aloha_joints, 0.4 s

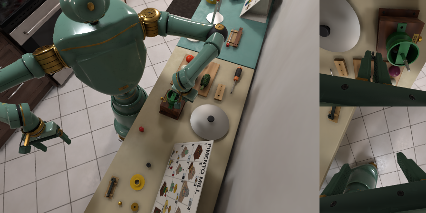R joints 125 80 -105 130 -125 108 23, 391 -350 238, 24 -3 -97, -14 -99 0, 90. L joints 95 53 -87 117 -135 127 -41, 409 257 170, -7 16 -98, -87 -49 -1, 8. Torso joints 341. Base. Camera 746 4 940, -41 14 -90, 42 91 -5
[1.664, 0.919, -1.523, 2.050, -2.362, 2.221, -0.718, 0.07, 2.178, 1.397, -1.833, 2.274, -2.175, 1.893, 0.401, 0.82, 0.341, 0.000, 0.000, 0.000]

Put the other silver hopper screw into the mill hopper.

[1.571, 0.712, -1.471, 2.069, -2.389, 2.264, -0.339, 0.05, 2.179, 1.396, -1.833, 2.275, -2.174, 1.892, 0.403, 0.82, 0.341, 0.000, 0.000, 0.000]
